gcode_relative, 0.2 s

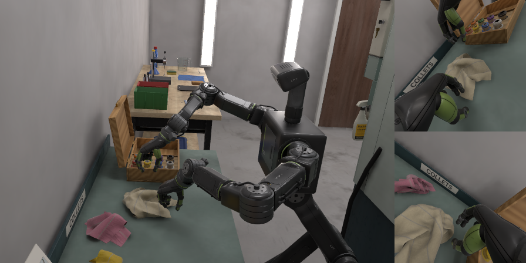R 573 -39 126, 2 8 -100, 100 3 3, 34, tips 15 22 124, 24 71 125, 7 72 125, -10 40 66, -22 39 59. L 473 133 65, -6 -7 -100, -84 55 1, 34, tips 15 -22 124, 24 -71 125, 6 -71 125, -10 -41 66, -21 -40 59. Base. Camera 484 1286 792, -7 -93 -35, -100 5 7

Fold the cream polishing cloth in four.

T1 G91 G1 X-31.0 Y-14.7 Z-1.0 A1.8 B0.7 C-5.1 S34.6
T2 G91 G1 X2.5 Y-9.6 Z-7.9 A1.5 B-0.4 C-1.9 S33.9
